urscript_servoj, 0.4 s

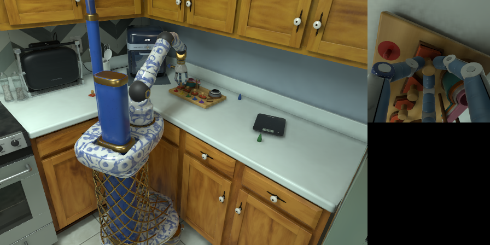R joints 5 45 11 73 -9 58 35, 645 19 70, 8 0 -100, 89 -46 7, 16, tips 0 -15 146, 13 8 146, -15 9 146. Torso joints 580. Base. Camera -1049 -700 795, 81 32 -50, 40 -92 4
servoj([0.0839, 0.7868, 0.1954, 1.2810, -0.1637, 1.0085, 0.6072])
rq_move(227)
set_thumb([0.000, -0.015, 0.146])
set_index([0.013, 0.008, 0.146])
set_middle([-0.015, 0.009, 0.146])
set_torso([0.580])
set_base([0.000, 0.000, 0.0000])

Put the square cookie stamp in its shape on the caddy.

servoj([0.0822, 0.7975, 0.1940, 1.2693, -0.1649, 1.0083, 0.6065])
rq_move(254)
set_thumb([-0.001, -0.008, 0.143])
set_index([0.004, 0.004, 0.142])
set_middle([-0.001, 0.000, 0.138])
set_base([0.000, 0.000, -0.0003])
